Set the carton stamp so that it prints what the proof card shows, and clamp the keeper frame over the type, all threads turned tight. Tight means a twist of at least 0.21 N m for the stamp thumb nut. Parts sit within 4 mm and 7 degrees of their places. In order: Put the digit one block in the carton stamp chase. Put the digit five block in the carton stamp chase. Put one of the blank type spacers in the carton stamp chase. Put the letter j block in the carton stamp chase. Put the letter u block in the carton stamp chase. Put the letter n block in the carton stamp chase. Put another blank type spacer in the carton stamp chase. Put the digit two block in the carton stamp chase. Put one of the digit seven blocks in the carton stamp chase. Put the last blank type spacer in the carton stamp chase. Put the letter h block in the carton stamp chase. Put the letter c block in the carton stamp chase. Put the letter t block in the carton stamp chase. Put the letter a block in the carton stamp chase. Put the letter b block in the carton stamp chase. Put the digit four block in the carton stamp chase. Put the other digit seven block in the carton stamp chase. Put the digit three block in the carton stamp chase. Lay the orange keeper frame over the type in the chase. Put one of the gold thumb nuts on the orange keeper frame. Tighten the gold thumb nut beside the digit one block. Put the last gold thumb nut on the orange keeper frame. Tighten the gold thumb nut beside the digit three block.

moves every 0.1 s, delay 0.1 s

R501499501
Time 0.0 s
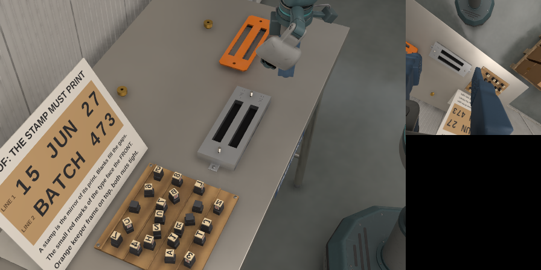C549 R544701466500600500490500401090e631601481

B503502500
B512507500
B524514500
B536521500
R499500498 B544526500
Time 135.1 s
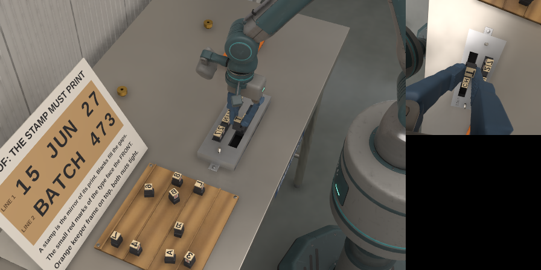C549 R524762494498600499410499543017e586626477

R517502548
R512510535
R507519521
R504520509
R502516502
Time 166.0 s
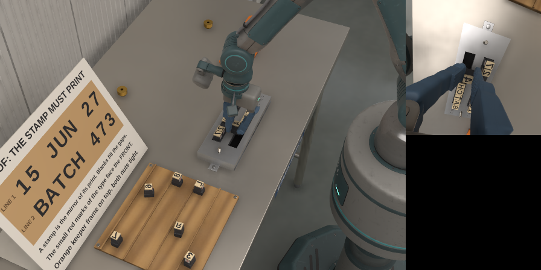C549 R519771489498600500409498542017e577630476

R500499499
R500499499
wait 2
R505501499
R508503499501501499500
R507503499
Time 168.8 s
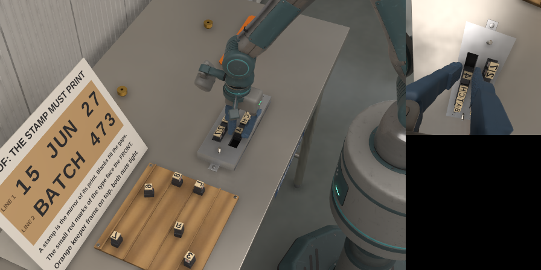C549 R521771488499600501410499543024e576630476

R471482465500488500500
R464492457500482500500
R462498454500478500500
R461500453500475499500
R461499453499472500500
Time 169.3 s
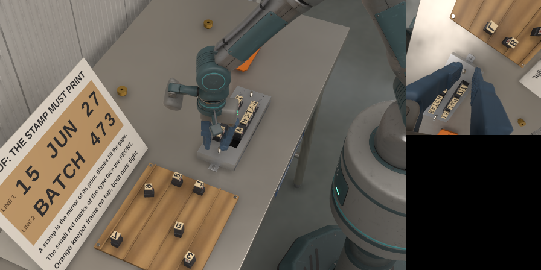C549 R501765465500600502400500508024e569634465

R461499454499469500500
R462499454499467500500
R461499454499467500500
R461499454499467500500
R462499454498468500500
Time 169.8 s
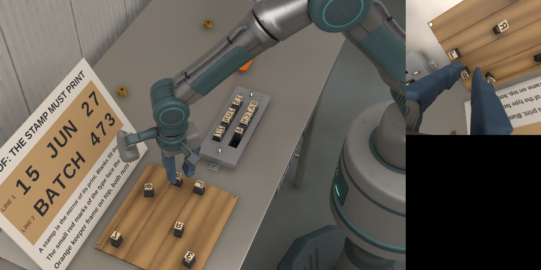C549 R481765443500600502411501455024e558643456

R462499454498470501500
R461499455499473501500
R463500457499477500500
R466500461499481500500
R471502467499486501500
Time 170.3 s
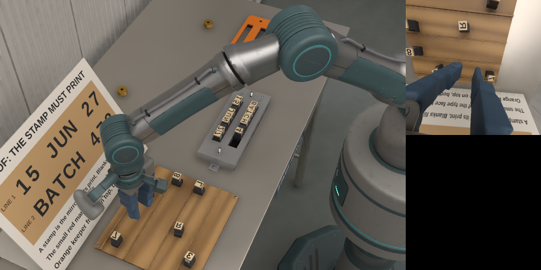C549 R460765418501600501444502417024e545660443

R478507475499490501500
R486511484499494501500
R493513493
R499510499499499501500
hold
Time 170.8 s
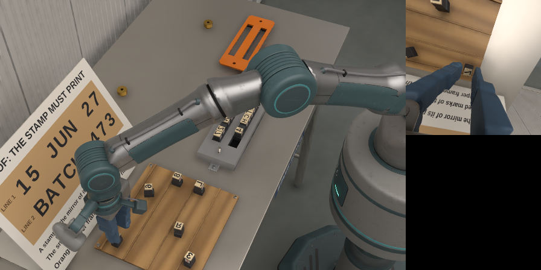C549 R451771408501600501455501411024e537677436

hold
hold
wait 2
R502498502
hold
hold
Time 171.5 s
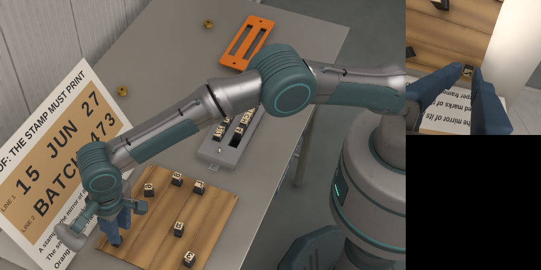C549 R451771408500600500456500410024e537677437

hold
R501504501
R501510501
R501512501
R501510501
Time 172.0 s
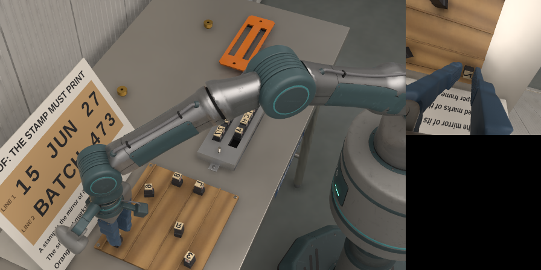C549 R451775408501600500456500410024e536679436

R501507501
R502504502
R502501502
R502500502500500500488
hold
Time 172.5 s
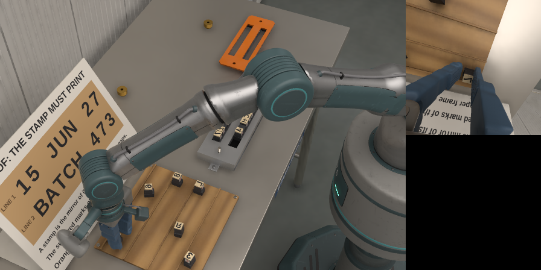C549 R451778409500600500456500410024e536679436

hold
hold
R501496501
R501486501
R503474502
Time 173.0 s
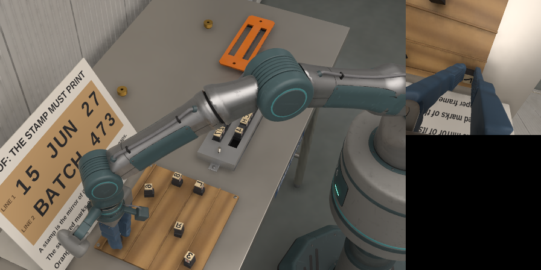C549 R451776409501600500456500410017e536679437

R509465509500503500500
R517463519500506500500
R528475532500512500500
R537490542500518500500
R540498546500523500500
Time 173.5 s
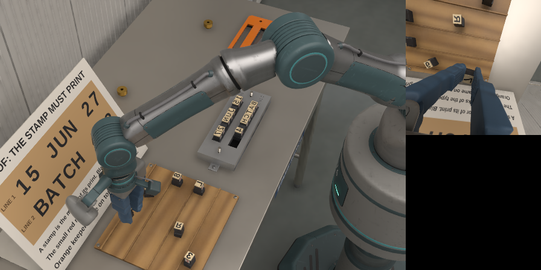C549 R460763419500600500444500417017e543663442

R540498547500527499500
R541499547500530499500
R541499547501532500500
R541499547501534500500
R540498546501535499500
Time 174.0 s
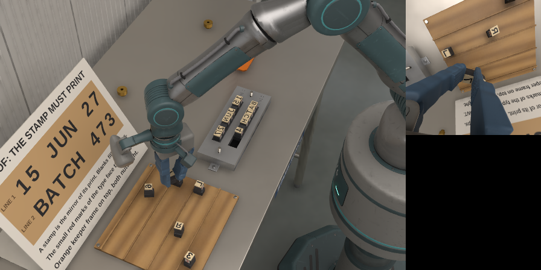C549 R482763444499600500409499459017e558643455

R540499547500534499500
R540499547500532500500
R540499547501530500500
R540498545501527499500
R537499542501522499500
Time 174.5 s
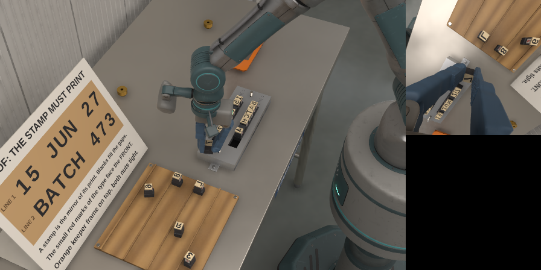C549 R506763471498600500403499523017e574631468

R532500538501517500500
R524507529501511500500
R517514520500507499500
R509516510
R503514503501501500500
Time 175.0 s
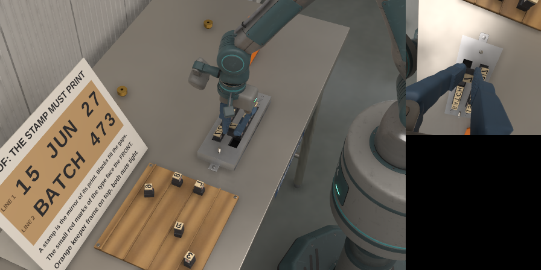C549 R517768485499600499409499542017e578629474

R501508500
hold
hold
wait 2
R500499499
R500499498
